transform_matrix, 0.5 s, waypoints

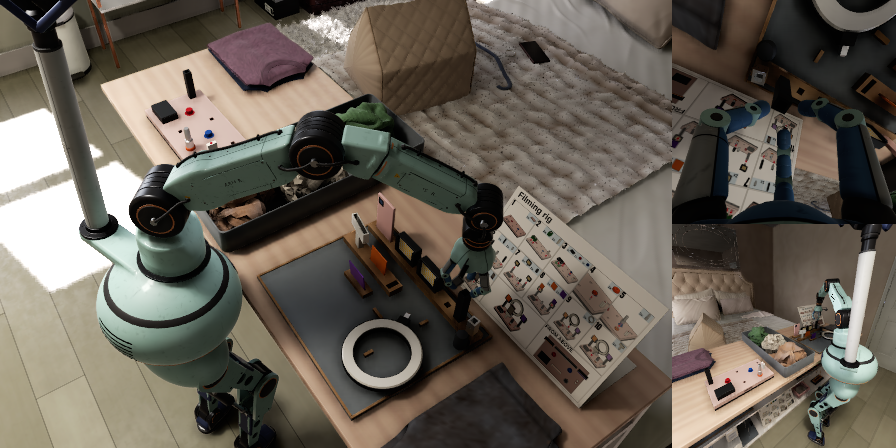R 333 -563 958, 1 0 -100, 37 93 0, 38, tips 0 -27 146, 23 14 146, -23 13 146. Base. Camera -518 -864 2098, 53 42 -74, 62 -79 -1
matrix: -0.929 0.369 0.013 0.333 0.369 0.929 -0.001 -0.563 -0.012 0.004 -1.000 0.958; gripper: 0.038; thumb: 0.000 -0.027 0.146; index: 0.023 0.014 0.146; middle: -0.023 0.013 0.146
base: 0.000 0.000 0.000

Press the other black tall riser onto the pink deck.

matrix: -0.936 0.352 0.006 0.333 0.352 0.936 0.008 -0.562 -0.003 0.009 -1.000 0.921; gripper: 0.037; index: 0.023 0.013 0.146
base: -0.001 0.000 0.001
